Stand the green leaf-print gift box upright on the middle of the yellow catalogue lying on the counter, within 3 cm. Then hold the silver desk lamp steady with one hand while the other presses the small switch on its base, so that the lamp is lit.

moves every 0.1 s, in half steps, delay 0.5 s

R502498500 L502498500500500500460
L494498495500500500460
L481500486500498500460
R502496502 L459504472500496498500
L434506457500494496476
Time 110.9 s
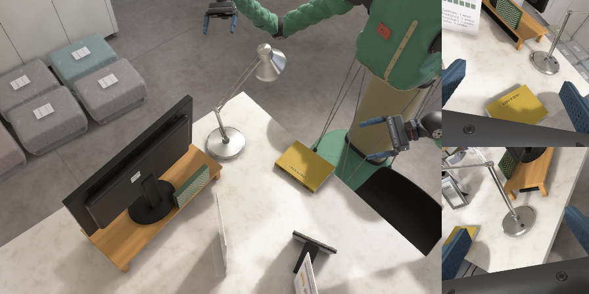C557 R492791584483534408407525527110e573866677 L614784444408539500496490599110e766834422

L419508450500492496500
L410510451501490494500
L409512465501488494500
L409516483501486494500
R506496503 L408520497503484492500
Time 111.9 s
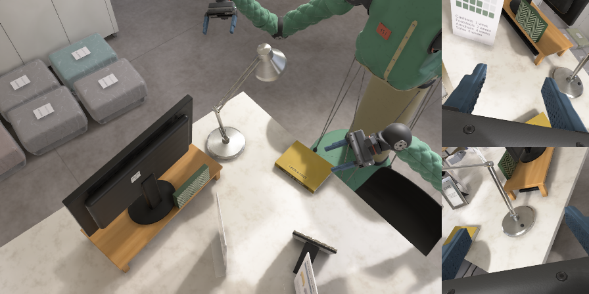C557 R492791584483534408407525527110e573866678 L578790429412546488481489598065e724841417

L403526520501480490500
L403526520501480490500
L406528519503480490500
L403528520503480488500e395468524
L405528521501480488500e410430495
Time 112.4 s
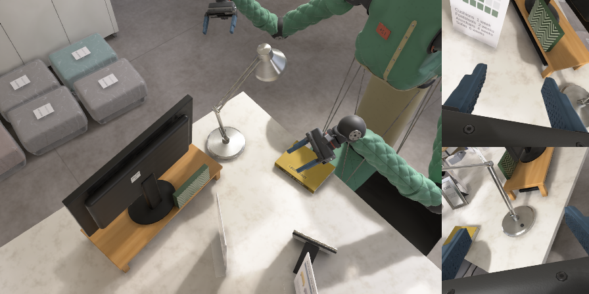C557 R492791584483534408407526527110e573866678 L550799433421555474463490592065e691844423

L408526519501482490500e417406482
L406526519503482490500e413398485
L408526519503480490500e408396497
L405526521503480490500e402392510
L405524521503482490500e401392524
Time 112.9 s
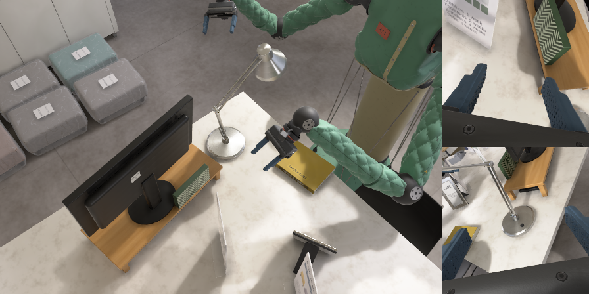C557 R492791584483534408407526527110e573866678 L522807439433564461445493583065e663836428

R504496502 L418522518503484492500e410402531
L432518513503486492500e420424540
L453512509503490494500e437456542
L471506507502494498500e454472534
R506496497 L488502503e472484521
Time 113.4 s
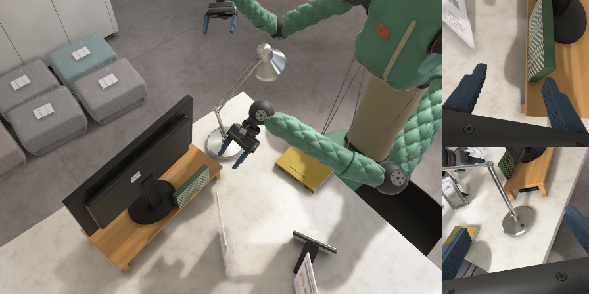C557 R492791584483534408407526527110e573866678 L495816444448570452431498572065e639807427

L498496502502500500500
hold
hold
R502496502
hold
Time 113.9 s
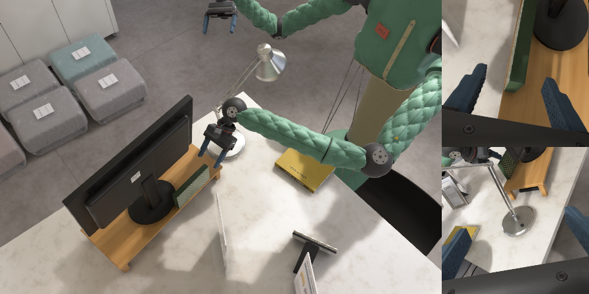C557 R492791584483534408407526527110e573866678 L482819446455573448425500566065e627794433

hold
L506494499
hold
hold
hold
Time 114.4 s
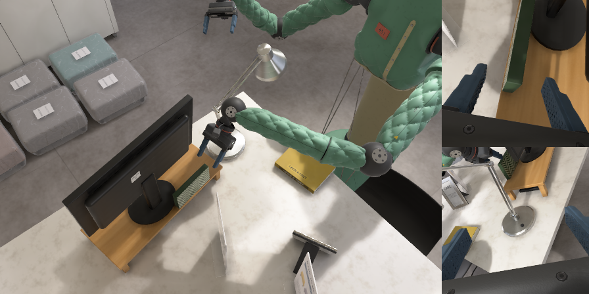C557 R492791585483534408407526527110e573866678 L482819446455573449425500566065e626794433

L498504496500500500479
L491516489
L482530480
L475538471
L473540469
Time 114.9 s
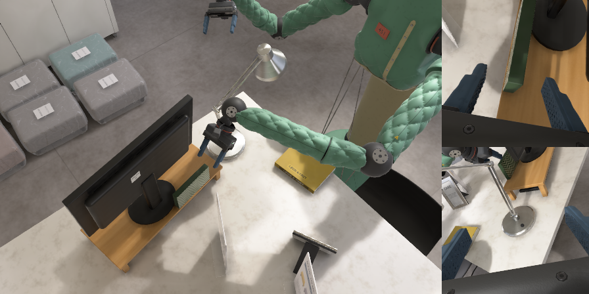C557 R492791584483534408407526527110e573866678 L482819446455573449425500566065e627794433

L477536474500500500500e473498527
L480534476e474480521
L484526476
L490518483
L493514489
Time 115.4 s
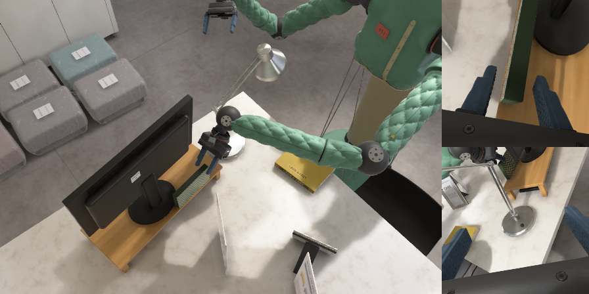C557 R492791584483534408407526527110e573866678 L476828440456574449425500566044e624796437

hold
L502500500
L504496500500500500460
L504496500500500500460
L504496500500500500460
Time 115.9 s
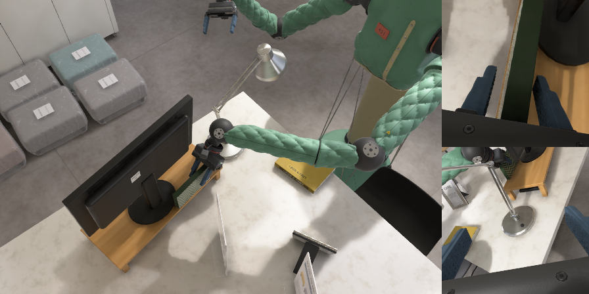C557 R492791584483534408407526527110e573866678 L471836435456574449425500566044e621794439

hold
hold
hold
L510484505
L519472510
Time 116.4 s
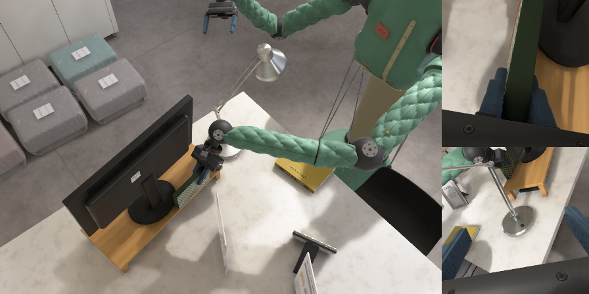C557 R492791584483534408407526527110e573866678 L471836435456574449425500566021e621794439

L533462515
L552462519500502502500
L572474523
R504496498 L588490525500504500500
L596502528500504498500
L603508531500504498500
L605508533500504500500
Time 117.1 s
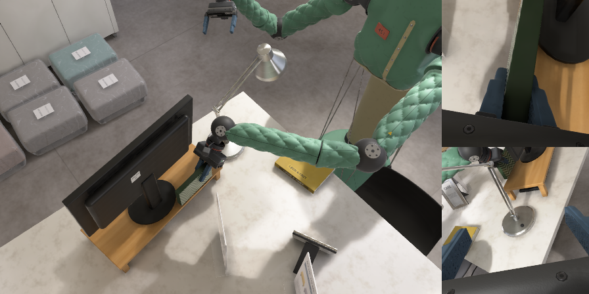C557 R492791584483534408407526527110e573866678 L476831437456574449425500566021e626793434

L605508531500504500500
L609510531500506500500
L607510531e560512468
L609510533500504498500
L605510533500506498500
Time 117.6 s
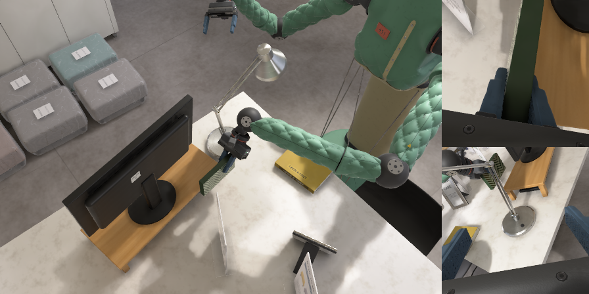C557 R492791584483534408407526527110e573866678 L501830446453573451427500569021e644798420

L607510531
L607508531500504500500
L609510533500504500500e560512480
L607510531500504500500e560510482
L605510531500504498500e558512484
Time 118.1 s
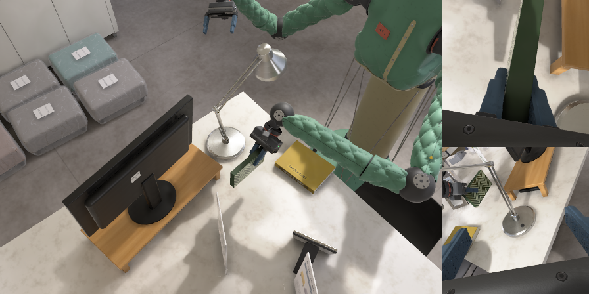C557 R492791584483534408407526527110e573866678 L529833455451573453431500572021e663802410

L605512533500506498500e560514486
L603512531e560512486
L594514528500504500500e555512489
L574524522e545516494
L557530516500502500500e536518500
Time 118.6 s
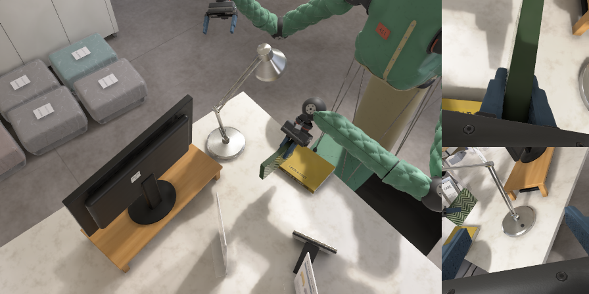C557 R492791584483534408407526527110e573866678 L558837464449573455434500575021e681805404

L533526509e520514502
L519522506
hold
R504496500 L504500500
hold
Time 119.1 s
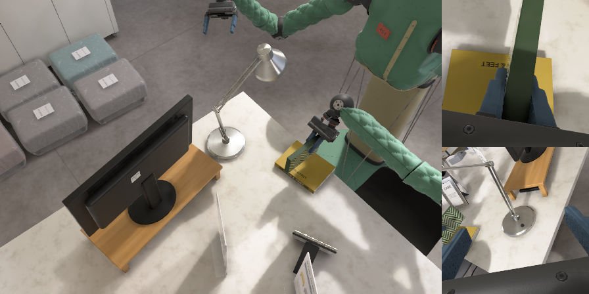C557 R492791584483534408407526527110e573866678 L582842471448573457437500578021e696809402

hold
L504506500
L504516498
L504520498
L504520500
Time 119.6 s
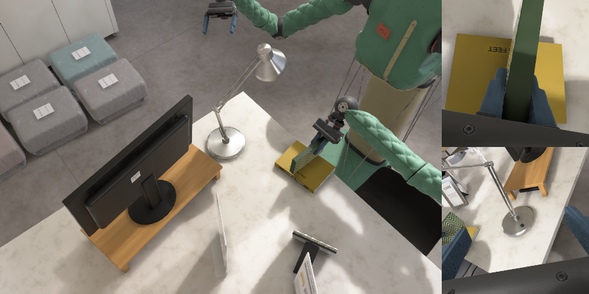C557 R492791584483534408407526527110e573866678 L585846473448574457437501578021e698810402

L504518500500502500500
L504514500
L504508500
hold
hold
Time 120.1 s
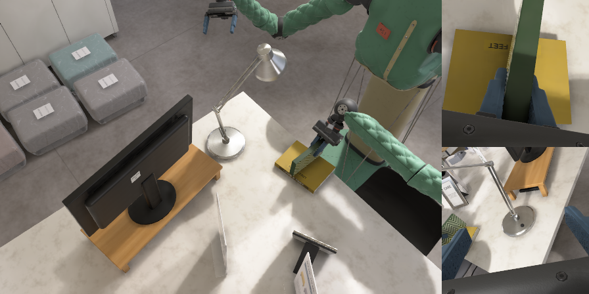C557 R492791584483534408407526527110e573866678 L585851472448574457437500578021e699812403

L502502500500500500535
hold
hold
hold
hold
hold
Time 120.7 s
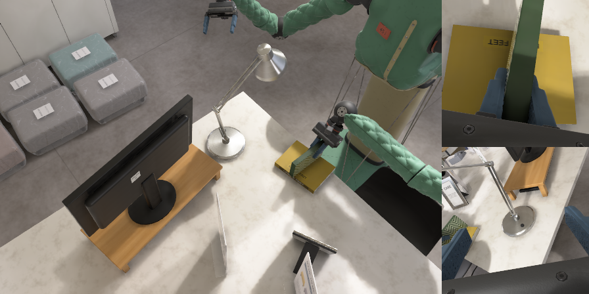C557 R492791584483534408407526527110e573866678 L585852472447574458438501578021e700813403

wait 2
R505506490502500500460 L504482500
R506520479506498503460 L506464503
R508538459510496503460 L506444505500502502500e487472493
R508554442514496503460 L501430508500504502509e481464490
R509564435518494504460 L485432509502508502500e479468492
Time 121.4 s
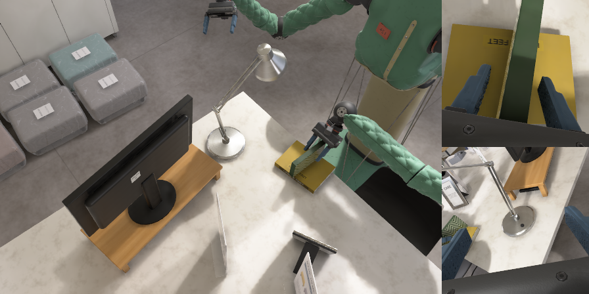C557 R492791584483534408407526527110e573866678 L585853473447574458438501578056e700813403

R511568431520494504460 L469446511502514502500e476474496
R511568431518494506460 L448464513502522504500e476478498
R511570431518494506474 L432474515503530506500
R511568431518494504500e483502474 L422486516503534506500
R511566431518494504500e479502468 L418490516503536506500
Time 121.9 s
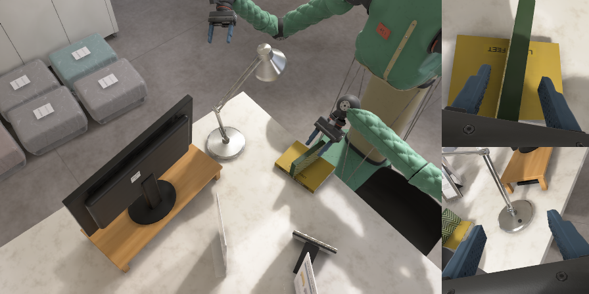C557 R493801574485542411406521526055e573867677 L585840474446573459440500580056e696807401

R511568429518494506500e479500468 L414492517503538506500
R509566433518494506500e477500466 L414494517503536508500
R511570433520494504500e476502457 L414494519505536509500
R511566433518496504500 L416494520505538507500
R511566433518496506500 L414492517503538508500
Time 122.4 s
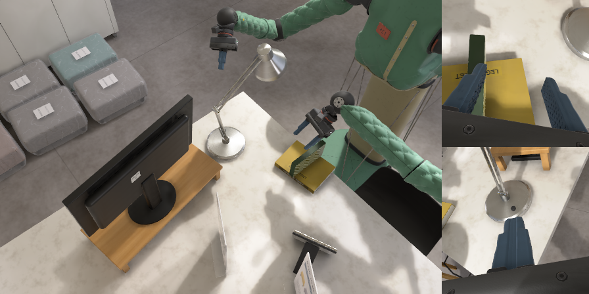C557 R495821554488556418404513523000e570867672 L567833478435572476461496592065e690802401

R510560437518494506500 L418492518503536508500e453484511
R507550448514496503500 L420492518503536506500e449476511
R508542457512496503500 L416492520505538509500e442474514
R507528471508498503500 L416492518505538509500
R506512484504498500500 L422492516503536506500
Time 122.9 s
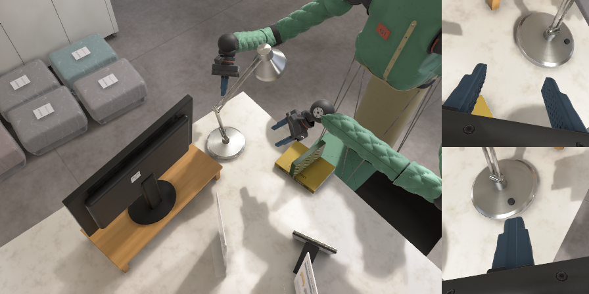C557 R497842535489569428402505520000e565867663 L542832482427568503496491600065e680799403

R505504494 L432490515503530506500
R502498498 L446494513503524506500
L465494507502518504500
R504494498 L481496504500510502500
L494496501500504502500
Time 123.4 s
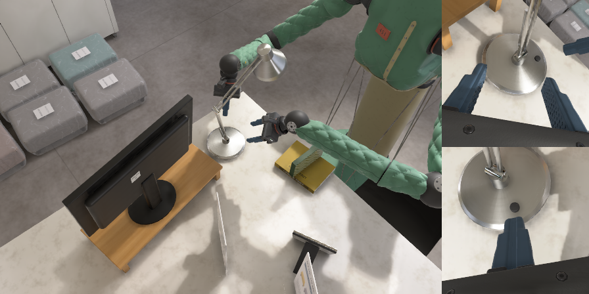C557 R499854523489576436401500516000e562868656 L519831487428563530530489595065e665791406

hold
hold
hold
hold
hold
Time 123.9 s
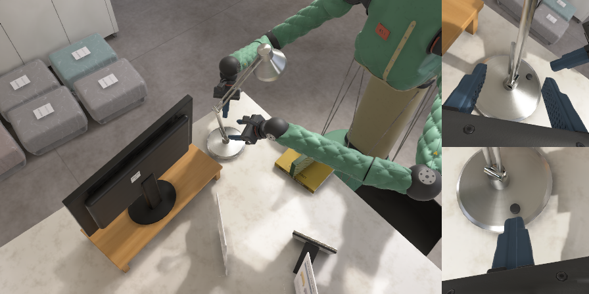C557 R499854523490576436401500516000e562868655 L507830489433560543546489588065e658790410

R506494501 L504498502
hold
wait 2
L493506507500500500482
L480518516
L465530527e453518531
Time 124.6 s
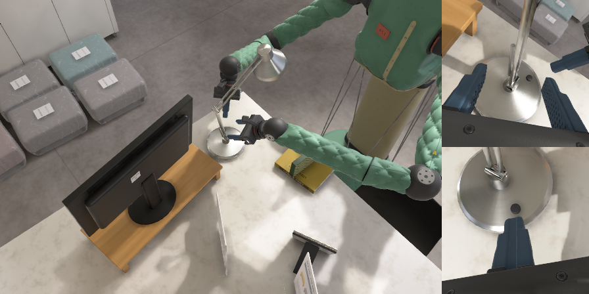C557 R499854523490576436401500516000e562868656 L507830490433560543547489588065e657790410

L457536530
L459538530
L465534527
L474522519
R504496498 L485514513
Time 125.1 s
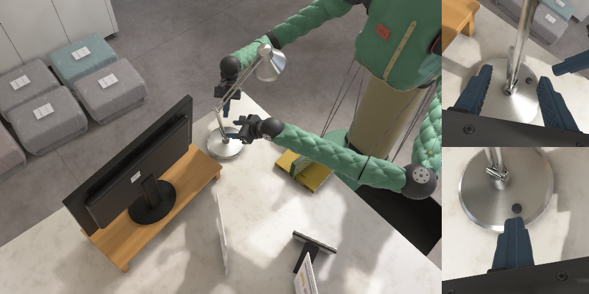C557 R499854523490576436401500516000e562868656 L502834493433560544547489588047e652792413

R504496498 L495504506
hold
hold
L504496500500500500472
hold
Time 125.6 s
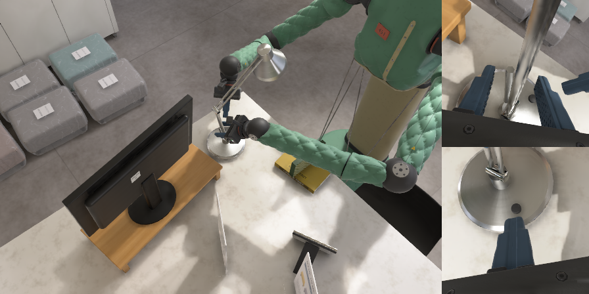C557 R499854523490576436401500516000e562868655 L492843499433560544547489588047e643797420

hold
hold
L504496502498500500493
hold
L504496500498500502504
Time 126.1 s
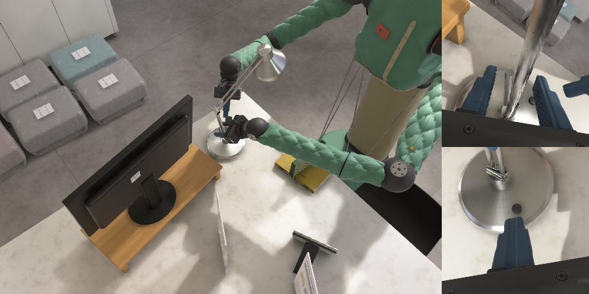C557 R499854523490576436401500516000e562868655 L492843499433560544547489588023e643797421

hold
hold
hold
hold
hold
R501506488
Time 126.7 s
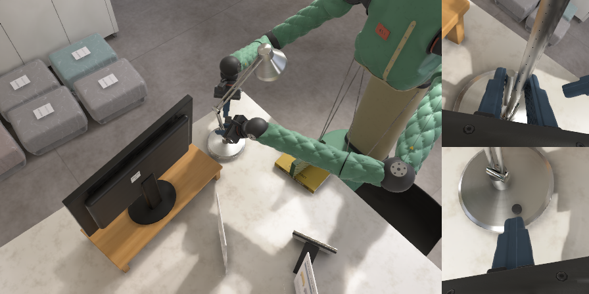C557 R499854523490576436401500516000e562868655 L492843499433560544547488588023e643797421

R497516472
R496524459502502502500e497512451
R496530455e501514450
R497532466e502510462
R500526482e502508476
R503522494e503506486
R502516498e503504488
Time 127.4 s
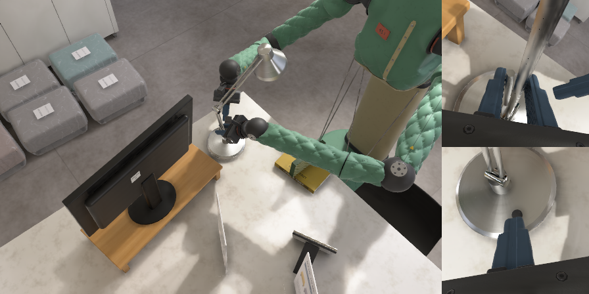C557 R498858517489577437401500516000e562869650 L492843499433560544547488588023e643797421

R502508498
R502506500
R502494502
R503478508502500500540
R506454519500500500540
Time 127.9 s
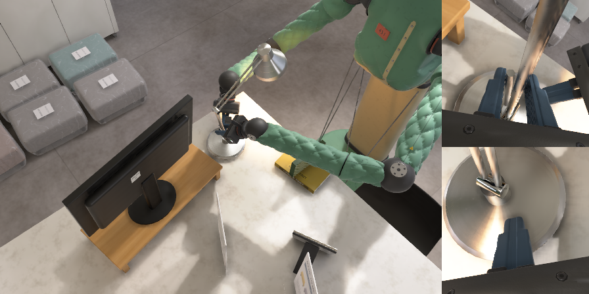C557 R497865512489577437401499516000e564872647 L492843499433560544547488588023e643797421

R507434527500500500540
R509426533500500500540e478482504
R510426537500500500540e479482506
R510434537500500500526e481482510
R507442533e481482508
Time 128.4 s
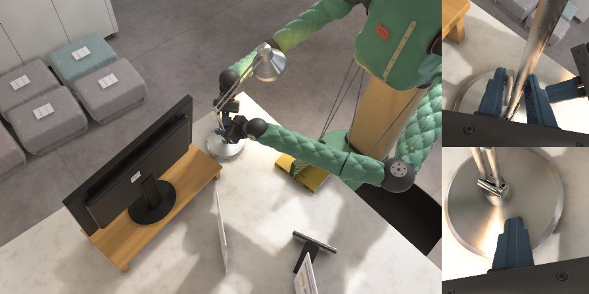C557 R498861514489577437401499516004e562870648 L492843499433560544547488588023e643797421

R508460523e486486503
R505474515e490492497
R505486507
hold
hold
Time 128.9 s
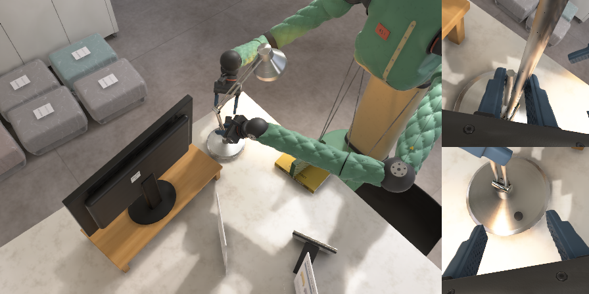C557 R499843524489577437401499517069e558865653 L492843499433560544547488588023e643797421

hold
L504496500498500502540
L504496500498500502540
L504496500498500502540
L504498500498500502540
L504498500498500502540
L504498500498500500540
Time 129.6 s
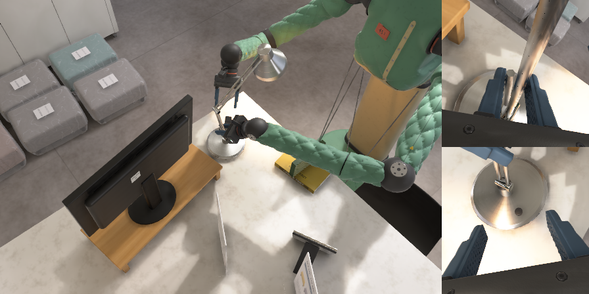C557 R499840526489577437401499517069e557864654 L492843499433560544547488588023e643797421

L502496500500498500521
hold
L508492497
L515482493
L526470484
L538454478
L549444471
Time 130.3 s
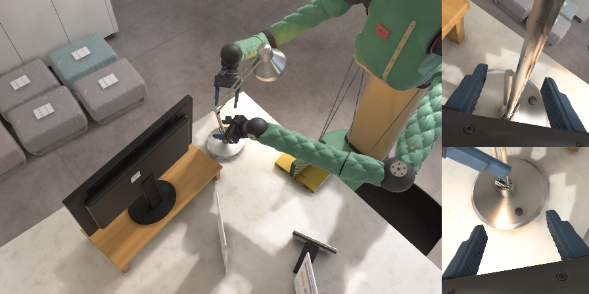C557 R500840526489577437401499517069e557864654 L492843500433560543546489588065e643797421

L551442471e535472471
L545446472
L538454478
L530466483500502500500
L519476490
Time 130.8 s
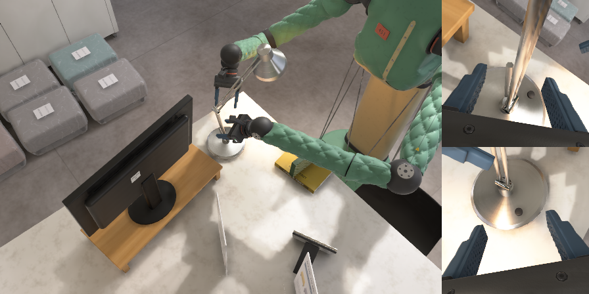C557 R500840525489577437401499517069e557864654 L498836495432560543546489588065e650792414

L511486493
hold
L506496501
hold
L504496500
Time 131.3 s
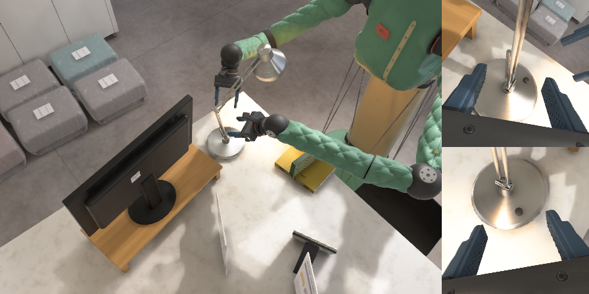C557 R500840526489577437401499517069e557864655 L508824489433560543547489588065e659786409

hold
hold
hold
hold
hold
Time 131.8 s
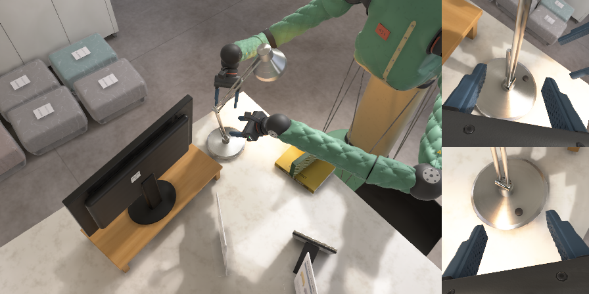C557 R500840525489577437401499517069e557864654 L509823489433560543547489588065e659786408

hold
hold
hold
hold
hold
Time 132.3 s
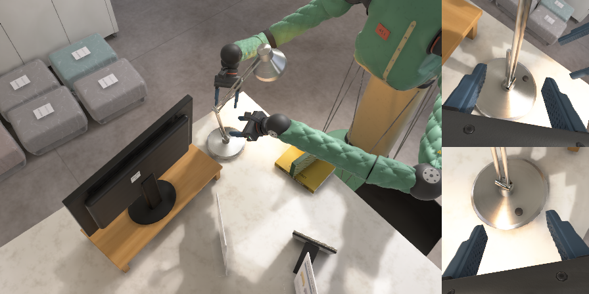C557 R500840526489577437401499517069e557864655 L509823489433560543547489588065e659786408

hold
hold
hold
hold
hold
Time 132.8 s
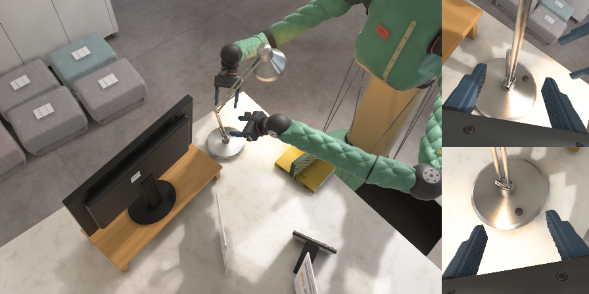C557 R500840526489577437401499517069e557864655 L509823489433560543547489588065e659786408

done
